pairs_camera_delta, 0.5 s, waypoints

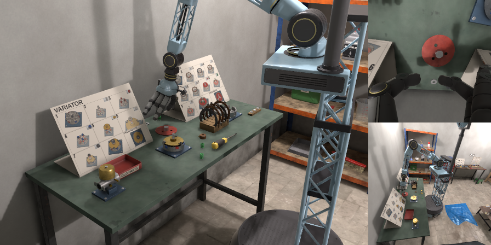R -99 -59 1908, -17 89 43, -56 27 -78, 37, tips 0 -32 158, 30 119 162, 0 29 160, -30 124 157. Camera 832, 0 -91 -42

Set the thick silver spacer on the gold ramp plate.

position x=-95 y=+39 z=+49 rotation rx=+2.6 ry=-20.2 rz=-9.3 thumb thumb_x=+0 thumb_y=-1 thumb_z=+1 index index_x=+0 index_y=+6 index_z=-6 middle middle_x=+0 middle_y=+0 middle_z=+0 ring ring_x=+0 ring_y=+0 ring_z=+0
